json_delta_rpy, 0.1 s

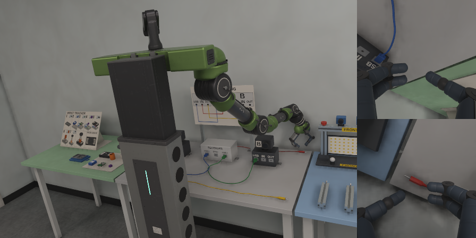R 708 -449 790, -2 4 -100, -56 83 5, 35, tips 0 -27 130, 12 25 131, -12 26 130. L 368 387 845, 30 21 -93, -70 71 -7, 29, tips 0 24 130, 12 -22 131, -12 -22 130. Base. Camera -1035 -763 1576, 80 53 -29, 51 -85 -15

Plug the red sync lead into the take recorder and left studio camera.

{"right": {"position": {"x": -1.2, "y": -0.4, "z": -7.0}, "grip": 0.31}}
